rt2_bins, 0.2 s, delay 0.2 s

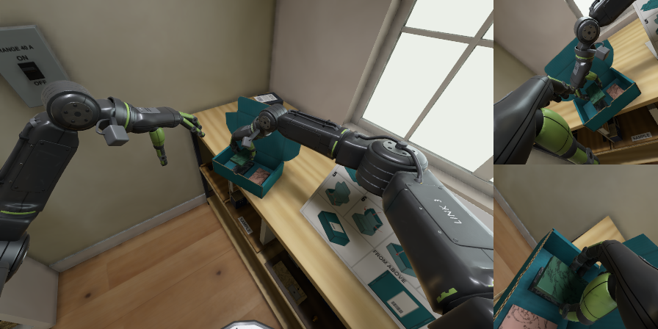R 656 -12 963, 10 -3 -99, 63 77 4, 49, tips 14 11 124, 24 75 125, 6 74 125, -11 43 56, -22 42 51. L 501 145 1126, 17 -20 -97, -64 72 -26, 96, tips 15 12 123, 21 -106 124, 4 -106 125, -12 -107 122, -27 -101 104. Base. Camera 107 -2 1440, 72 -3 -70, -4 -100 0

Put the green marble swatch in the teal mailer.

0 128 127 128 128 128 128 164 128 128 128 128 128 128 128 128 128 128 128 128 128 128 128 127 127 128 128 128 128 0 128 128 128 128 128 128 128 128 128 128 128 128 128 128 128 128 128 128
